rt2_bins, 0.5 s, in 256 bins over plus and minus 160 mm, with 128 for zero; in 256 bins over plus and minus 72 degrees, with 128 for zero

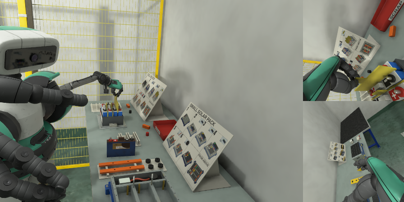R 333 -405 569, 90 24 -35, 8 -91 -41, 96, tips 15 -12 123, 21 106 124, 4 106 125, -13 107 122, -28 104 102. L 183 882 200, -9 57 -82, -92 -36 -15, 0, tips 14 -39 124, 24 -51 126, 6 -54 125, -10 -42 56, -22 -42 51. Base. Camera 425 -644 700, 0 95 -33, 100 3 7

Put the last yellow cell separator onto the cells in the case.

0 128 128 128 128 128 128 0 128 128 128 128 128 128 128 128 128 128 128 128 128 128 128 128 130 120 126 127 128 255 128 128 128 128 128 128 128 128 128 128 128 128 128 128 128 128 128 128
